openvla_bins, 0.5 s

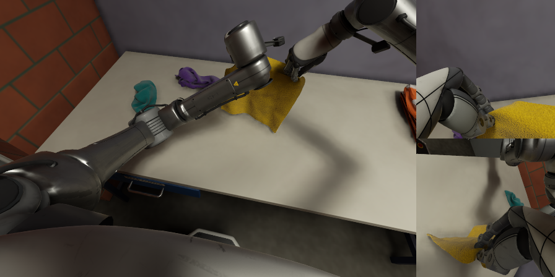R 289 -208 556, 21 17 96, -95 25 17, 0, tips 19 50 132, 30 63 137, 6 61 136, -11 53 132. L 117 -285 610, 22 17 96, 24 94 -23, 1, tips 18 -45 133, 23 -60 136, 7 -63 137, -11 -54 131. Base. Head 12 55. Camera 1438, 0 -57 -82

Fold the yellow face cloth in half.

112 164 127 123 126 129 0 128 128 128 128 128 128 128 128 128 128 128 128 112 165 127 123 125 130 0 128 128 128 128 128 128 128 128 128 128 128 128 128 128 128 128 128
